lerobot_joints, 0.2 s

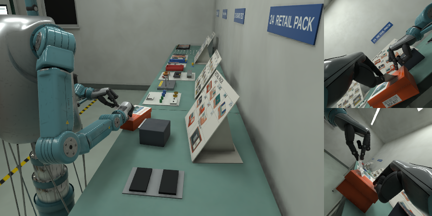R joints -15 26 -28 117 4 -4 9, 380 -77 70, 59 40 -70, 58 39 72, 0, tips 21 44 81, 17 50 125, 6 43 74. L joints -2 35 -43 119 -8 -3 26, 361 22 102, 52 -55 -66, -42 51 -75, 0, tips 15 -36 124, 18 -47 124, 7 -44 67. Torso joints 363. Base. Camera -151 -1035 537, 56 74 -37, 80 -60 -1
{"right_j1.pos": -14.7, "right_j2.pos": 26.2, "right_j3.pos": -27.5, "right_j4.pos": 117.2, "right_j5.pos": 3.6, "right_j6.pos": -4.4, "right_j7.pos": 9.0, "right_grip.pos": 0, "right_thumb_x.pos": 21.3, "right_thumb_y.pos": 44.2, "right_thumb_z.pos": 80.7, "right_index_x.pos": 16.9, "right_index_y.pos": 49.8, "right_index_z.pos": 125.1, "right_middle_x.pos": 5.8, "right_middle_y.pos": 43.3, "right_middle_z.pos": 74.2, "left_j1.pos": -1.7, "left_j2.pos": 35.1, "left_j3.pos": -42.8, "left_j4.pos": 119.1, "left_j5.pos": -8.2, "left_j6.pos": -3.5, "left_j7.pos": 26.5, "left_grip.pos": 0, "left_thumb_x.pos": 15.3, "left_thumb_y.pos": -36.0, "left_thumb_z.pos": 124.1, "left_index_x.pos": 17.8, "left_index_y.pos": -47.4, "left_index_z.pos": 124.4, "left_middle_x.pos": 6.7, "left_middle_y.pos": -43.7, "left_middle_z.pos": 66.6, "t1.pos": 362.8, "forward.pos": 0.0, "left.pos": 0.0, "turn_left.pos": 0.0}

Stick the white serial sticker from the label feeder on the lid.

{"right_j1.pos": -15.8, "right_j2.pos": 27.4, "right_j3.pos": -26.6, "right_j4.pos": 120.3, "right_j5.pos": 4.0, "right_j6.pos": -6.0, "right_j7.pos": 9.4, "right_grip.pos": 0, "right_thumb_x.pos": 21.9, "right_thumb_y.pos": 44.8, "right_thumb_z.pos": 81.3, "right_index_x.pos": 16.9, "right_index_y.pos": 48.8, "right_index_z.pos": 125.1, "right_middle_x.pos": 5.8, "right_middle_y.pos": 43.3, "right_middle_z.pos": 74.1, "left_j1.pos": -1.1, "left_j2.pos": 36.0, "left_j3.pos": -43.0, "left_j4.pos": 121.9, "left_j5.pos": -7.6, "left_j6.pos": -6.0, "left_j7.pos": 26.8, "left_grip.pos": 0, "left_thumb_x.pos": 16.3, "left_thumb_y.pos": -40.5, "left_thumb_z.pos": 123.1, "left_index_x.pos": 18.6, "left_index_y.pos": -42.6, "left_index_z.pos": 122.5, "left_middle_x.pos": 6.6, "left_middle_y.pos": -43.7, "left_middle_z.pos": 66.5, "t1.pos": 362.9, "forward.pos": -0.1, "left.pos": -0.2, "turn_left.pos": 0.0}
